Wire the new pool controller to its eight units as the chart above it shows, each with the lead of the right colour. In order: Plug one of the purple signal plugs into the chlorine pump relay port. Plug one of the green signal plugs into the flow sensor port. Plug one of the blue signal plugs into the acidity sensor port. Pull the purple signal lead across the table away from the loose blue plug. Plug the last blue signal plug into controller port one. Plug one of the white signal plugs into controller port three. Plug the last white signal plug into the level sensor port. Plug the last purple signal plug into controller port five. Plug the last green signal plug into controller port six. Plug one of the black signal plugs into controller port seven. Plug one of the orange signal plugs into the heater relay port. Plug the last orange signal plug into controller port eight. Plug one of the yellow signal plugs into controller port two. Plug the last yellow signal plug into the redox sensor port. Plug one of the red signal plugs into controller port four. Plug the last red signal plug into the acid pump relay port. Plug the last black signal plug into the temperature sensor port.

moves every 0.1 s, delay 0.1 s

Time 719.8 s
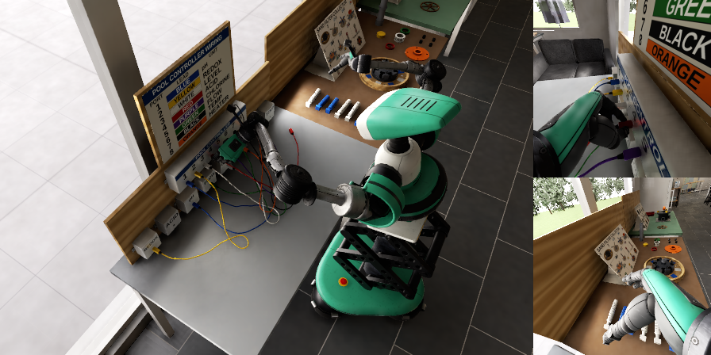C553 R579777613440571537553500585096t515488623i521606624m504606625r487607622l472604602e673770587 L451789492445578528545500589000t513463623i516441626m507455563r490457556l478458551e520745423

hold
hold
L497502503500502500500t510467483
L498501501501504500500
L499500499501505500500
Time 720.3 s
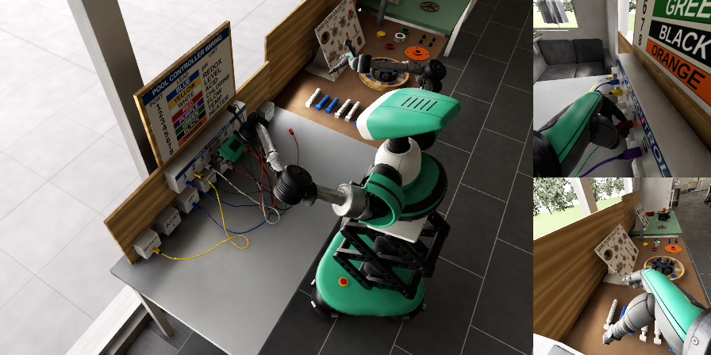C553 R579777613440571537553500585096t515488623i521606624m504606625r487607622l472604602e673770587 L451789492445578529547500589000t514463623i516442626m507455563r490457556l478458551e520745423

L499499499501506500500
L500499499
L501499499
hold
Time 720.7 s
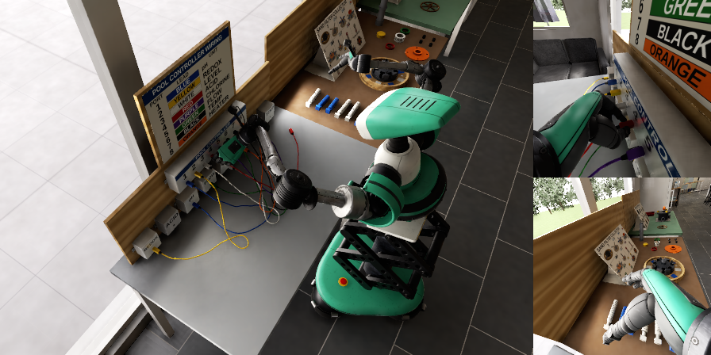C553 R579777613440571537553500585096t515488623i521606624m504606625r487607622l472604602e673770587 L452789492447578532552500586000t516464623i516442626m507455563r490457556l478458551e520745419

hold
hold
L500499500t504482493i504520492
Lt500499500i500500501
L499499500t500501500i499499500
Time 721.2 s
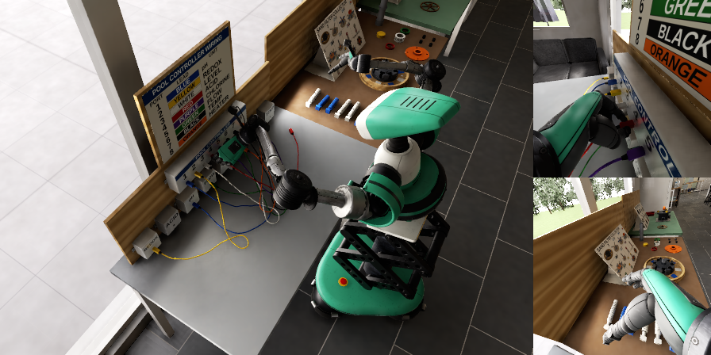C553 R578777613440571537553500585096t515488623i521606624m504606625r487607622l472604602e673770587 L452789491447578533552500586001t516464623i519442626m507455563r490457556l478458551e520745418

Lt499501500i497499500
Lt500501500i499499499
Lt500502499i499498499
Lt500507500i499493499m500502503r500501502l500502502
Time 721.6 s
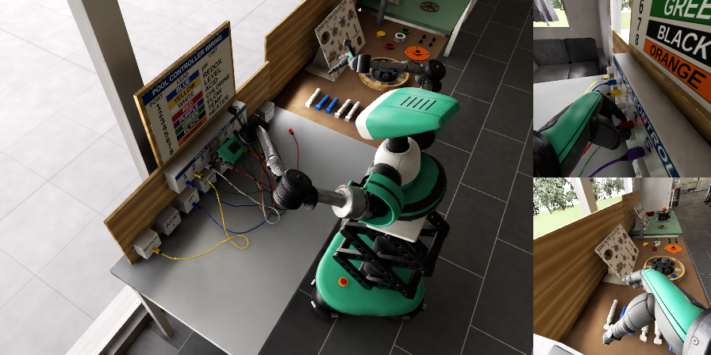C553 R578778613440571537553500585096t515488623i521606624m504606625r487607622l472604602e673770587 L451789492447578533552500586005t515467624i516439626m507455563r490457556l478458551e520745418

Lm500502505r500503504l500501503
Lt500504501i500496500m500501507r500502506l501502505
Lr500501503l500501504
L501500500r500500502
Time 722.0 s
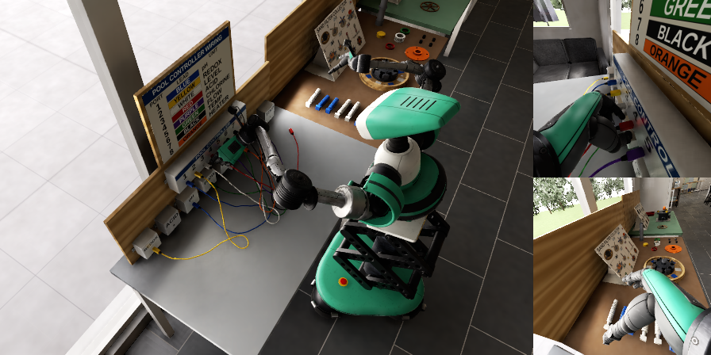C553 R578778613440571537553500585096t515488623i521606624m504606625r487607622l472604602e673770587 L451789491447578533552500586013t515473624i515433625m507457569r490460561l479460555e520745418

L502497499m499500502r500500502l500500502
L505493497m499500502
L510488494m500500502r500500502l500500502
L517482490m500500502r500500502
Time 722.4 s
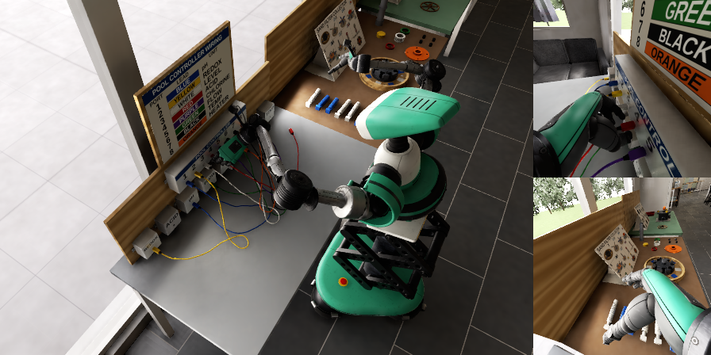C553 R578778613440571537553500585096t515488623i521606624m504606625r487607622l472604602e673770587 L453788491447578533552500586013t515473624i515433625m506457572r490460563l478460558e520744418

L524481485m500500502r500500502l500500501e509490480
L529485481
L528491482l501501501
L521495487
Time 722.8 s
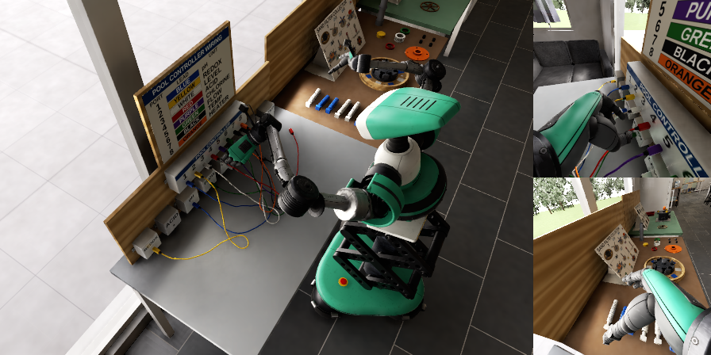C553 R578777613440571537553500585096t515488623i521606624m504606625r487607622l472604602e673770587 L462781485446578533552500586013t515473624i515433625m506457573r490460565l478460559e524741410

L512497493
hold
hold
L500500499
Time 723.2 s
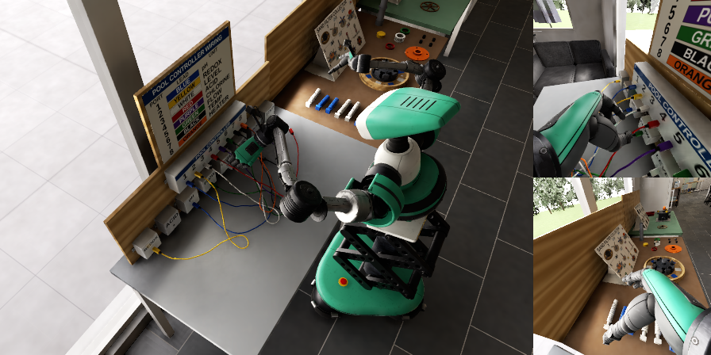C553 R578778613440571537553500585096t515488623i521606624m504606625r487607622l472604602e673770587 L468780482446578533552499586013t515473624i515433625m506457574r490460566l479461560e525741405

hold
L500499499500501500500
L500499500
L500500500500500500500
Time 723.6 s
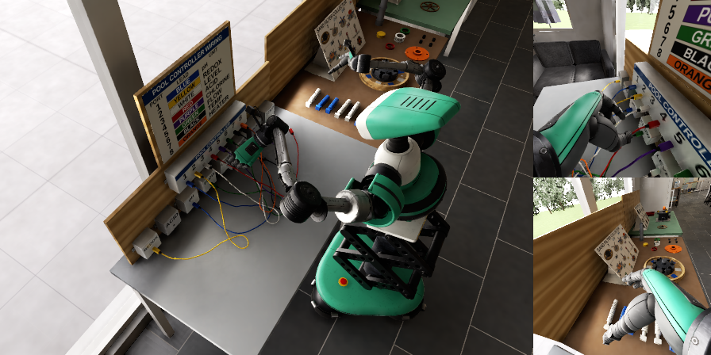C553 R578778613440571537553500585096t515488623i521606624m504606625r487607622l472604602e673770587 L468780481447578533552500585013t515473624i515433625m506457574r490460566l479461560e525741405

hold
L502500501t500498500i500503500
L509500504500502500500t500496500i500505500
L519501508500504500500t500496500i500505500
L532502514500507500500t500496500i500505500
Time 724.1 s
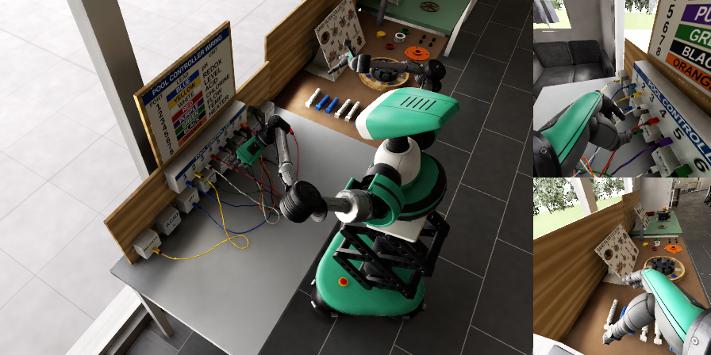C553 R578778613440571537553500585096t515488623i521606624m504606625r487607622l472604602e673770587 L470780483447578534554500584009t515471624i516436626m506457574r490460566l479461560e525741405

L542503520500509501500t500496500i500505500
L545504526500510501500t500496500i501506500e502490512
L543505531500510500500t500496500i501506500e502487519
L538505537500510500500t500496500i501506500e501488527
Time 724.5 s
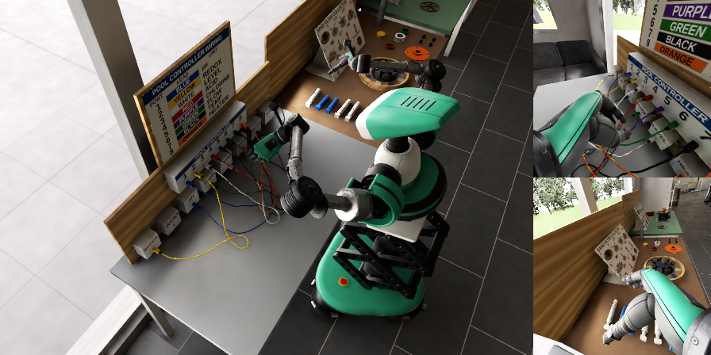C553 R578777613440571537553500585096t515488623i521606624m504606625r487607622l472604602e673770587 L487781492451577541564500577001t515466624i516443626m506457574r490460566l479461560e526739407

L534505541500510500500t499496500i500506500e500490533
L530505544501510500500t499496500e500493536
L528504544501510500500t500496500e502493537
L528505544500510500500t500495500
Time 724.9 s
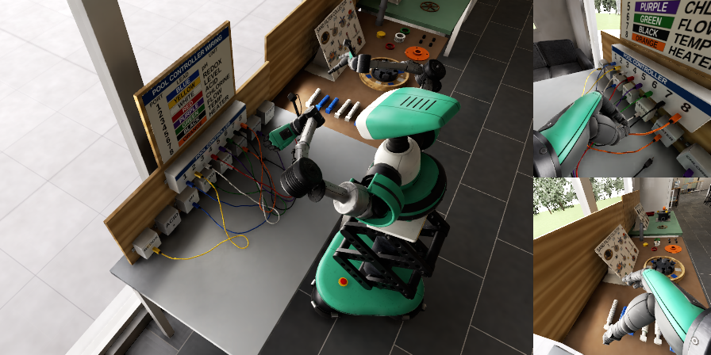C553 R578778613440571537553500585096t515488623i521606624m504606625r487607622l472604602e673770587 L502784511457577548575500567000t515462624i517449625m506457574r490460566l479461560e526734421

L528503545501510501500t500498499i500502499
L528505546501509501500t501495498i501505498m500500499r500500499l500499498
L528504546501509500500i501503499m500500498r500500498
L528504546501510500500t500495499i500501500
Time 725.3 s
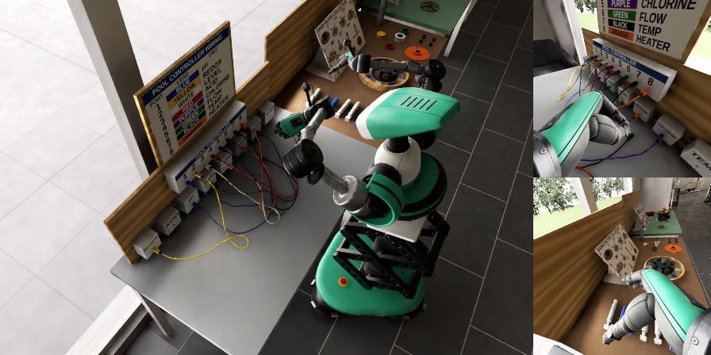C553 R578778613440571537553500585096t515488623i521606624m504606625r487607622l472604602e673770587 L514786530464577553583501556000t515462625i517452625m506457573r490460565l479461559e528733438

L528504545501510501500t500494499e513501536
L528505545501510501500e516502536
L528508545501510500500t501493498i501504498m500500499r500500499l500500499
L525518541500509500500t501494498m500499498r500499498l500500498
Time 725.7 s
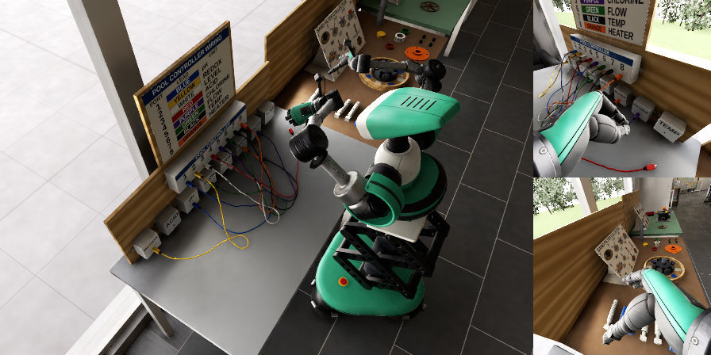C553 R579778613440571537553500585096t515488623i521606624m504606625r487607622l472604602e673770587 L527788550471576558590501544000t514461625i517449625m506457572r490460564l479460558e533734455

L521528535500508501500t501496499i501503499e506522532
L515541525501506501500t501498499i500499500m500499500r499500500l501500500e495538528
L508549514m500500502r500501502l500500502e486549520
L503551506501502500500t500497499e484554513
